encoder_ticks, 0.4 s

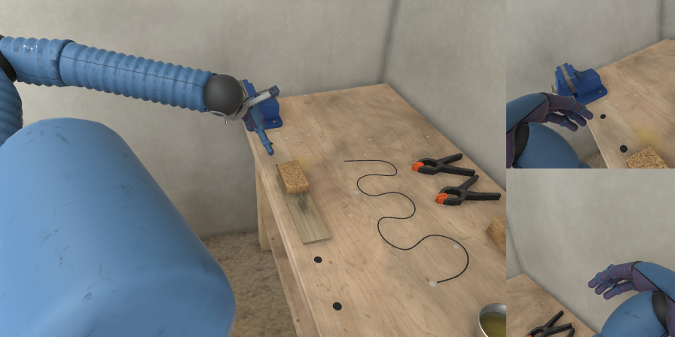R joints 65 57 -29 110 62 -64 75, 802 -327 281, 36 67 -65, 92 -36 13, 116, tips 15 -27 139, 23 111 142, 6 111 142, -11 112 137. L joints 133 55 -119 127 60 -75 129, 700 238 161, 30 -31 -90, -72 -70 0, 116, tips 15 27 139, 23 -111 142, 6 -111 142, -11 -111 137. Torso joints 232. Camera 28 -204 704, 63 46 -63, 55 -83 -4
2787,2695,1721,3304,2751,1316,2899,116,15,-27,139,23,111,142,6,111,142,-11,112,137,3562,2678,691,3488,2732,1198,3511,116,15,27,139,23,-111,142,6,-111,142,-11,-111,137,232

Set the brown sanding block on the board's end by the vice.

2787,2695,1720,3303,2751,1316,2898,116,15,-27,139,23,111,142,6,111,142,-11,111,137,3616,2778,685,3514,2763,1187,3415,116,15,27,139,23,-111,142,6,-111,142,-11,-111,137,233
